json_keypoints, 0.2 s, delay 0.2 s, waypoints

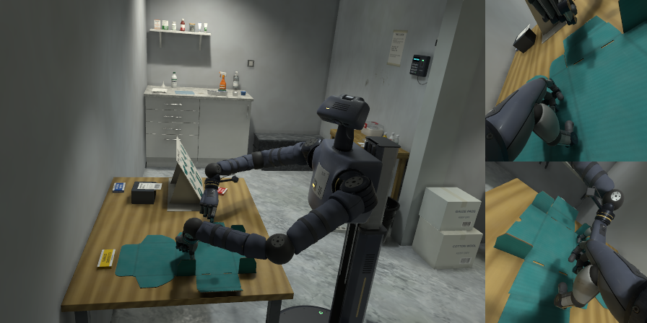R 528 -115 78, 1 12 -99, 14 98 12, 28, tips 16 17 107, 16 76 107, 6 43 75, -10 40 66, -21 39 60. L 621 48 11, 0 -2 -100, -20 98 -2, 28, tips 16 -17 106, 16 -77 107, 6 -43 75, -10 -40 66, -21 -39 60. Base. Camera 654 1284 861, -16 -93 -34, -99 14 8
{"right": {"points": [526.4, -129.5, 197.5, 524.6, -138.8, 75.5, 531.4, -91.8, 81.2], "thumb": [16.4, 17.0, 106.5], "index": [16.1, 76.4, 107.4], "middle": [6.0, 43.2, 74.6], "ring": [-10.0, 40.1, 66.1], "little": [-21.1, 39.0, 59.8]}, "left": {"points": [621.3, 51.1, 130.6, 616.1, 71.7, 10.1, 625.9, 25.0, 11.2], "thumb": [16.1, -17.4, 106.4], "index": [16.2, -76.9, 107.3], "middle": [6.0, -43.4, 74.6], "ring": [-10.1, -40.1, 65.8], "little": [-21.5, -38.6, 60.0]}, "base": [0.0, 0.0, 0.000]}

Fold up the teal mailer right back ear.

{"right": {"points": [624.5, -141.9, 167.6, 623.7, -152.3, 45.8, 630.3, -106.1, 50.9], "thumb": [16.2, 16.5, 106.3], "index": [16.1, 76.4, 108.2], "ring": [-10.7, 39.7, 66.5], "little": [-20.4, 38.2, 60.0]}, "left": {"points": [639.1, 51.5, 110.6, 634.4, 73.2, -9.7, 644.4, 26.5, -9.0], "thumb": [16.1, -16.7, 106.2], "index": [16.0, -76.0, 107.4], "middle": [5.8, -43.4, 75.4], "ring": [-10.2, -40.2, 65.7], "little": [-21.4, -39.1, 60.0]}}
